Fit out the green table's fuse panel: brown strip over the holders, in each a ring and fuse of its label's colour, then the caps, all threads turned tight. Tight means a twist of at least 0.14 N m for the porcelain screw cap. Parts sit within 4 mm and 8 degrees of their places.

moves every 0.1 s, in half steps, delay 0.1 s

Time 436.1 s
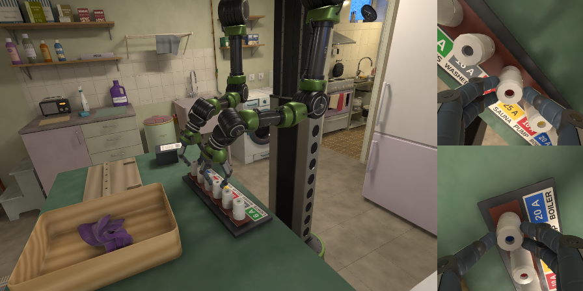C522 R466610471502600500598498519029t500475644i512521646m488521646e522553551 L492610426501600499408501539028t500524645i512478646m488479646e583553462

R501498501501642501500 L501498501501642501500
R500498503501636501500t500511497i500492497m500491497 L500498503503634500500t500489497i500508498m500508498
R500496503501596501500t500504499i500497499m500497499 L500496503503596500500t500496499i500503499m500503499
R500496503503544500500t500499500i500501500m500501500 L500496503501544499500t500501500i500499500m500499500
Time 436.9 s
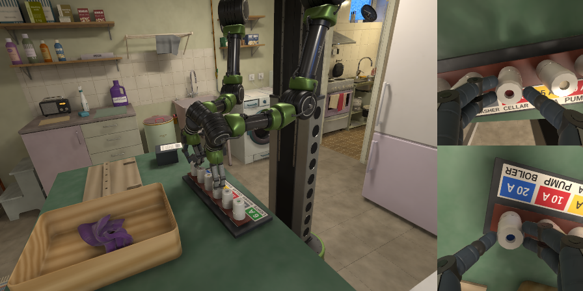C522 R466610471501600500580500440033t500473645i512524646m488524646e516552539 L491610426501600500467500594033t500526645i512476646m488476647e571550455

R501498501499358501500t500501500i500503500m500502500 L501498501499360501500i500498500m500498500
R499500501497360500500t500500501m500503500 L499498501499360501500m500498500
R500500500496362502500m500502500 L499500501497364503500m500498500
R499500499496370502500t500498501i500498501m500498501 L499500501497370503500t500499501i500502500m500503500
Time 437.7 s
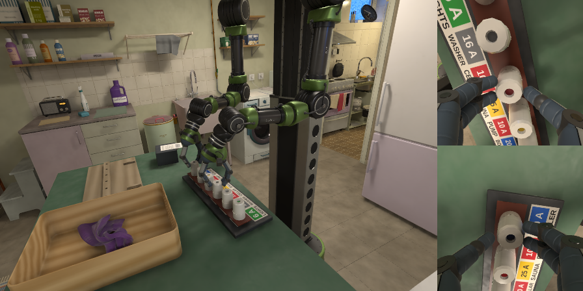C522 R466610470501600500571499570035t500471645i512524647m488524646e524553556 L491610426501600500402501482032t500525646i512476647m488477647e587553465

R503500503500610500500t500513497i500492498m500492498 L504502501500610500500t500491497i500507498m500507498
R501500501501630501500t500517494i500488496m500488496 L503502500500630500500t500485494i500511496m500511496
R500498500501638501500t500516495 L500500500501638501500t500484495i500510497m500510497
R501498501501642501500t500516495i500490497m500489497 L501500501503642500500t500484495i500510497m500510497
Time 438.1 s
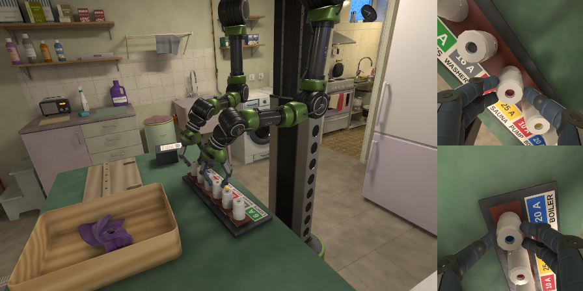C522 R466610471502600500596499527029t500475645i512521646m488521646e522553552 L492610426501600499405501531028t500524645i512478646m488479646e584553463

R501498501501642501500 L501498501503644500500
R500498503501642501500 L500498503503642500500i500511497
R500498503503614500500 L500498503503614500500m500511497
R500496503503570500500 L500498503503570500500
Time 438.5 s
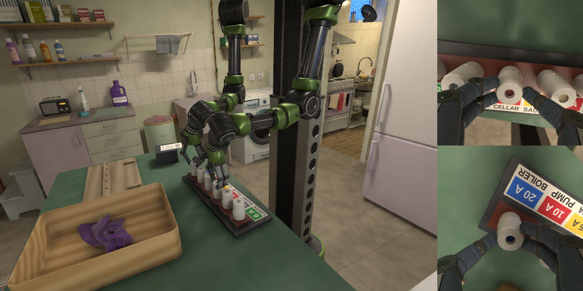C522 R466610471501600499585499448028t500476644i512521646m488521646e517552541 L492610426500600499458501591028t500523645i512478646m488479646e573551456

hold
hold
hold
Rt500513496 Lt500486496i500511497m500511497
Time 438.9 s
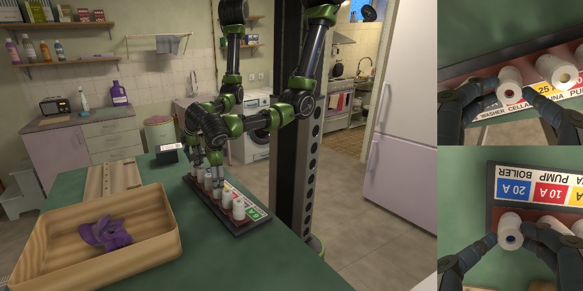C522 R466610471501600500566499424028t500476644i512521646m488522646e514551536 L492610426500600500488500599027t500523645i512478646m488479646e569549453

Rt500506499i500495499m500494499 L500496503t500493498i500505499m500505499
R500494503500494500500t500499500i500501500m500501500 L499496501501494499500t500501500i500501500m500501500
R501494501500462500500t500499500i500502500m500502500 L499494501500462500500t500502500i500499500m500499500
R501494501499428501500t500498500i500503500m500503500 L500494500500426500500t500503500i500497500m500497500
R501496501499400501500t500498500 L501496501499400499500t500502500
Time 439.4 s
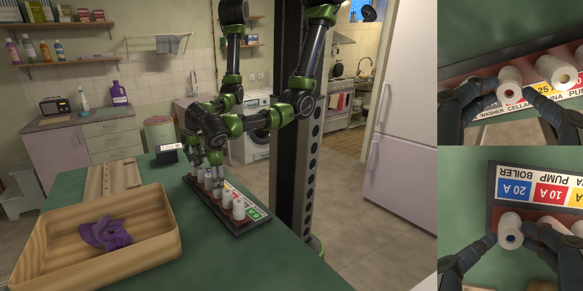C522 R466610471501600500570499428031t500475645i512523646m488523647e515551536 L492610426500600500483500599030t500525645i512477646m488477647e569550453

R503496503499390501500 L503496503500390500500t500502500
R503498503499388501500i500502500m500502500 L503498503500388500500
R501498501499388501500t500499500m500502500 L501498501499386501500i500499500m500498500
R499500501499388501500i500502500 L500498500499388501500t500501500i500499500
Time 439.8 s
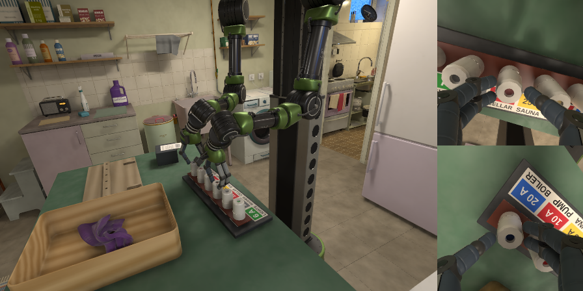C522 R466609471501600500598499481035t500473645i512525646m488525646e519553546 L492610426501600500430501571035t500527645i512474646m488475646e577552459

R499500501499388501500 L499498501499388501500i500498500m500498500
R499500501499386501500i500501500m500501500 L499500501499388501500
R500500500497392500500t500503500i500496500m500496500 L500502503499392501500t500497500i500504500m500504500
R499502501499424501500t500504500i500495500m500495500 L500502503499424501500t500496500m500505500
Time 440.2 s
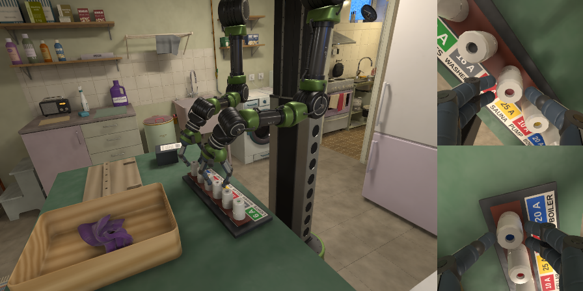C522 R466609471501600501589499545037t500472645i512527647m488527647e523553554 L492610426501600500401501513038t500528645i512473646m488473647e585553464

R499500501499466501500 L500502503499466501500m500505500
R501502501499528501500t500501500i500496500m500496500 L501502501500528500500t500496500i500504500m500504500
R503502503500578500500t500504499i500497499m500496499 L504502501500578500500t500498499i500502499m500502499
R503502503500616500500t500511497i500493498m500492498 L501500501501616501500t500493498i500506498m500505498
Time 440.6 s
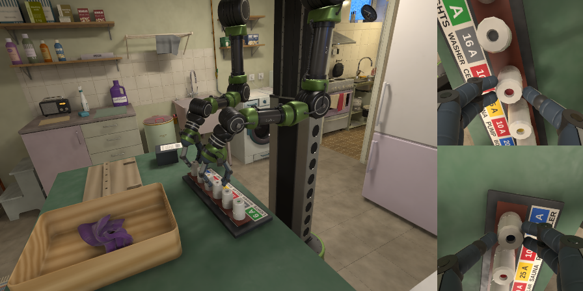C522 R466610471501600501574499568031t500475645i512523647m488523647e524553556 L491610426501600500401501485031t500525645i512476646m488477647e587553465

R501500501501634501500t500516494i500490496m500489496 L501500501501632501500t500487496i500509497m500509497
R501500501501640501500i500491497m500491497 L501500501501640501500t500484495i500510497m500510497
R501498501501642501500t500516495i500490497m500489497 L501498501501642501500
R501498501501642501500 L501498501503644500500i500511497m500511497
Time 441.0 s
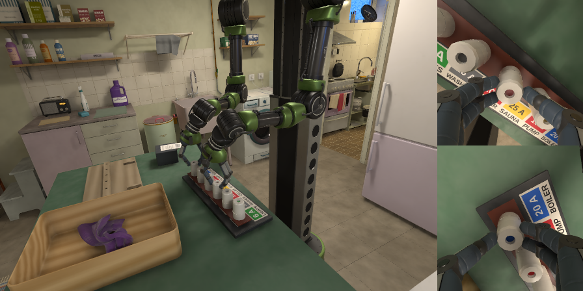C522 R466610471501600500600499503028t500476644i512521646m488521646e521553549 L492610426501600499415501553028t500524645i512478646m488479646e581552461

R500498503501640501500t500513496i500491497m500490497 L501498501503640500500t500488496i500510497m500509497
R500496503503604503500t500505499i500496499m500496499 L500496503503606500500t500495499i500504499m500504499
Rt500499500i500501500m500501500 Lt500501500i500499500m500499500
R501494501503486500500t500498500i500502500m500502500 L499494501501488499500t500502500i500498500m500498500
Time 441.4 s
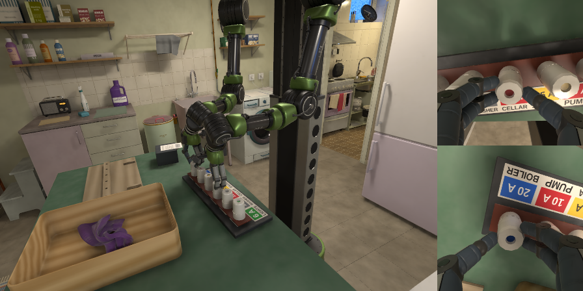C522 R466610471501600499573499432028t500476644i512521646m488522646e515551538 L492610426500600499477501597028t500523644i512478646m488479646e570550454

R501494501500424500500t500497500i500503500m500503500 L500494500501426499500t500503500i500497500m500497500
R501494501499382499500i500502500 L501494501500382500500
R503496503499364499500 L503496503500364500500
R501498501499360501500i500502500m500502500 L502498504499360501500
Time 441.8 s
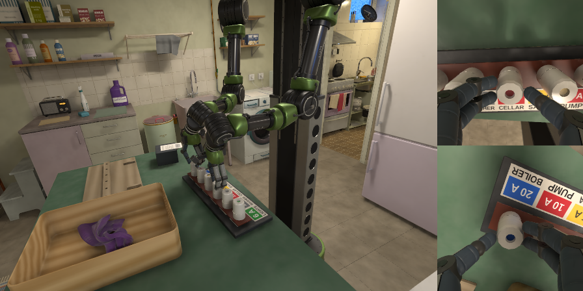C522 R466610471501600500588499453034t500473645i512524646m488525646e517552541 L491610426501600500453501588034t500527645i512475646m488476646e573551456

R501498501499358501500i500502500m500502500 L500498503499358501500m500498500
R500500500496362502500i500502500 L500500500499362501500t500501500i500499500
R499500499496366502500t500498501i500500501m500499500 L499500501499366501500t500501501i500499501m500500501
R497500500496396502500i500496500m500495500 L499500501497396503500t500497501i500504501m500504501
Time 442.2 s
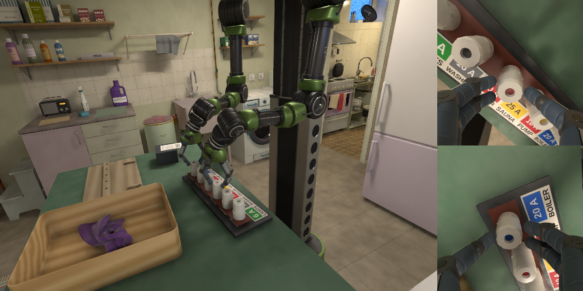C522 R467610471502600501594498533037t500472645i512526646m488527646e522553552 L492610426502600500403502525036t500527645i512474646m488474646e584553463

R497500500497438503500 L497500503499438504500
R499500501499500501500i500495500m500496500 L500502503500500503500t500495500i500505500m500505500
R503502503500560500500t500504499i500498499m500499499 L503502503500558500500t500498499i500502499m500502499
R503502503500604500500t500510498i500495499m500495499 L504502501500600500500t500494498i500505498m500505498
